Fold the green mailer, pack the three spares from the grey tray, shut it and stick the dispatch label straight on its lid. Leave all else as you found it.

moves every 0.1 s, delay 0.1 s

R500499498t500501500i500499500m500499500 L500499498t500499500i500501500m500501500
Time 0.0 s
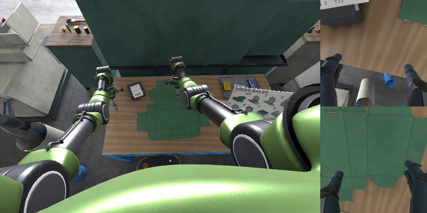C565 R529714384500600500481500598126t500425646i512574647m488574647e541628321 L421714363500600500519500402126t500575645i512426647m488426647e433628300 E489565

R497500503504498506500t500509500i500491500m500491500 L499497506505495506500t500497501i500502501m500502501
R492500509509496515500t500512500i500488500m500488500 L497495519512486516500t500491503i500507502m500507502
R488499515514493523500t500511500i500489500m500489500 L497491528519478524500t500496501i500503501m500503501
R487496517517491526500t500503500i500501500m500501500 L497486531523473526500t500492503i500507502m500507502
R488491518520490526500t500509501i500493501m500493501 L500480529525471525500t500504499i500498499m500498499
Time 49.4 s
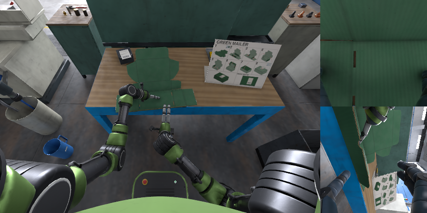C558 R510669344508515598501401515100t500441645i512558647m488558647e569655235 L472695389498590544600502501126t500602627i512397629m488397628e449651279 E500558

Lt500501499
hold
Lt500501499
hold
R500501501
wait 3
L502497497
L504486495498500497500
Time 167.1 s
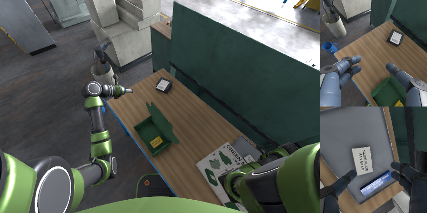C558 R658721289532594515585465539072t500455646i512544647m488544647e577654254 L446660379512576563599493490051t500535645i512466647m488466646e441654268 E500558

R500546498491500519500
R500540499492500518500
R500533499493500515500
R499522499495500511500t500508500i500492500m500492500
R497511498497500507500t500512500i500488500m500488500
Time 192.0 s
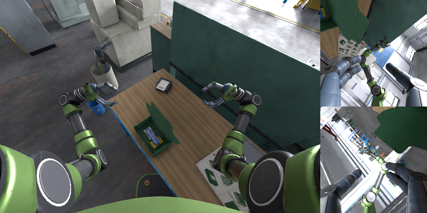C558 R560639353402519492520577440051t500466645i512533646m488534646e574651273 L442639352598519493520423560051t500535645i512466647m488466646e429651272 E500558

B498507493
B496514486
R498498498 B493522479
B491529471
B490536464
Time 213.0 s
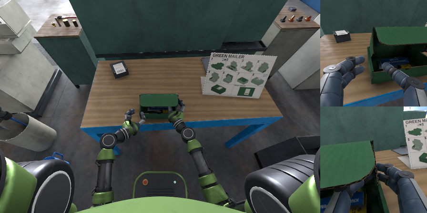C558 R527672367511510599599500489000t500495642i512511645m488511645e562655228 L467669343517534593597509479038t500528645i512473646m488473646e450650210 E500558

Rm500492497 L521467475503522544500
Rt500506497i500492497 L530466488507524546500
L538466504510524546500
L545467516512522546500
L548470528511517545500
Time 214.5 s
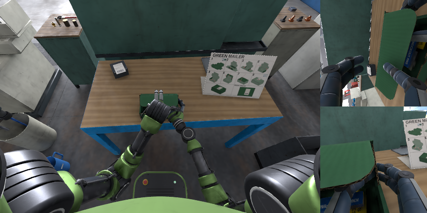C558 R527672367511510599599500488000t500496642i512511645m488511646e562655227 L499647356499541591500591459041t500530645i512471646m488471646e455656256 E500558

hold
L499499500
hold
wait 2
Rt500508496i500490496m500489496 L499507501500499500500
Rt500509495 L498513503
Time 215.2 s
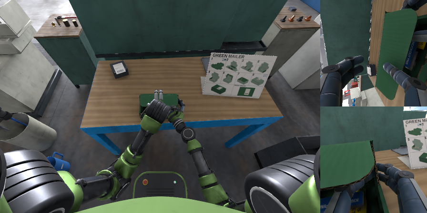C558 R526672366511510599599500489000t500496642i512511645m488511646e562655227 L499647356499541591500591459041t500530645i512471646m488471646e455656256 E500558

R499500499t500503499i500496499m500496499 L498514503
R499500498500499500500t500499500i500501500m500501500 L499509502
R499500498500498500500t500497500i500502500m500503500 L499505500
R500500498t500500499i500500499m500500499
R500500496500497500500t500499500i500500499m500500499 Lt500502501
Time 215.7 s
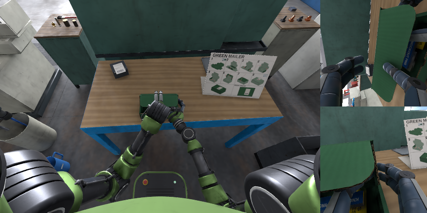C558 R526672366510510599599500490002t500494642i512513646m488514646e562655227 L499651357498541591501591459040t500529645i512471646m488471646e454656255 E500558

R501499493499495500500t500492501i500505500m500505500
R503499484497491500500t500488503i500508501m500508500
R506499475495487500500t500488503i500508501m500508500
R510499463491485500500t500492503i500503501m500503501
R513499454487484500500t500495501 Lt500502500
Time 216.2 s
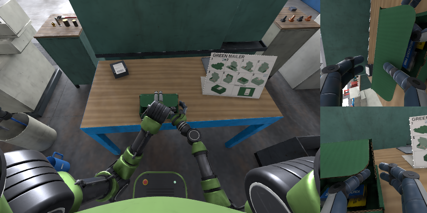C558 R528672361499514599600500501020t500483644i512520646m488521646e561654222 L498651357498541591501591459041t500530646i512471646m488471646e454656255 E500558

R518495454483484499500
R525492462480485498500t500498500m500499500
R534490488480493501500
R541488516483502505500
R541487540485507508500
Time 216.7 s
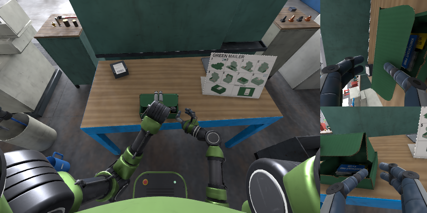C558 R535670347481535592598502520024t500479645i512520647m488521647e553651214 L498651357498541591501591459042t500530646i512471646m488471646e454656255 E500558

R536487554485507510500
R523488561484504510500
R510489565483501510500
R496490566481499509500
R485491564479496509500
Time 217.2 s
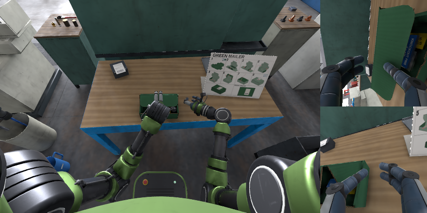C558 R547666370480555581597520511024t500479645i512520647m488521647e555657241 L498651357498541591501591459042t500530645i512471646m488471646e454656255 E500558

R469493554476494508500
R455496543473492508500
R443498530471491507500
R437499521470490505500
R433500512468490503500
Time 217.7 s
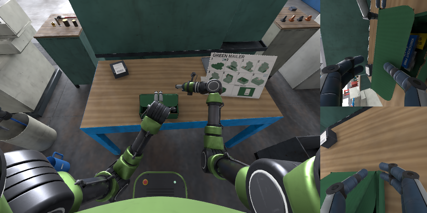C558 R531666389466577554593535510024t500479645i512520647m488521647e560652275 L498651357498541591501591459042t500530645i512471646m488471646e454656254 E500558

R432501506466491501500
R431502502463491499500
R434502500462492498500
R453500499471494498500
R475499498
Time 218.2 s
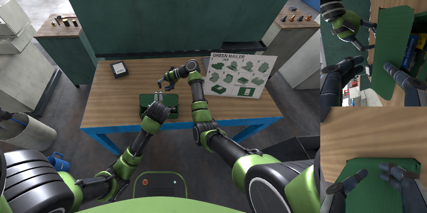C558 R504667391462592505592538503024t500479645i512520647m488521647e552638301 L499651357498541591501591459042t500530645i512471646m488471646e454656254 E500558

hold
R498498498499500500500
R500499498
hold
R500501498
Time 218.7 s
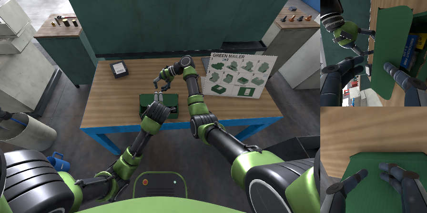C558 R500667390462593496593538501024t500479645i512520647m488521647e548633307 L498651357498541591501591459042t500530645i512471646m488471646e454656254 E500558

R501504493500501500500
R501507489 L500502498
R501509486 L502510494499500500500
R501508487 L504518490497500500500
R500508488 L504525488496500500500
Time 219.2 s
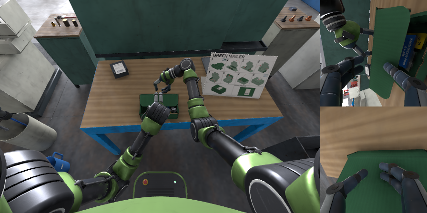C558 R500669387462593497593538500024t500479645i512520647m488520647e549635304 L499653356498542591501591458042t500530645i512471646m488471646e453656254 E500558

R500508489 L504527491494501500500
R499507490 L503528498493501500500
R499506492 L502527507491500500500
R499505493 L501523516489500500500
Rm500502501 L500518521488500499500
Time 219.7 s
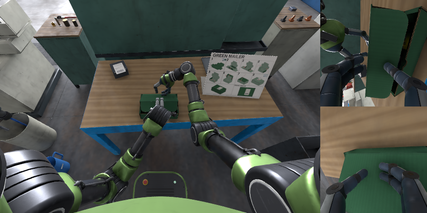C558 R501672384462593497593538500023t500479645i512520647m488519646e549638301 L500663354498549587500587451042t500531645i512471646m488471646e452656252 E500558

R500503496 L500511517491500499500t500500501
L500505510
Rm500503501
hold
Rm500504502
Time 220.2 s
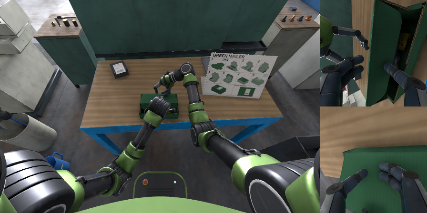C558 R501673384462593497593538500023t500479645i512520647m488518646e549639300 L500668359499559581501581441042t500530646i512471646m488471646e456655259 E500558

Lt500499500m500501500
Rm500504502 L499500500500500500500i500505500m500505500
Rm500505502 L499502498
L499503497499500500500
R499501497 L499504496t500494498i500501499m500502499
R499502497m500506501 L500506495t500494498i500501499
R499504496 L500509495t500493498i500502499m500503499
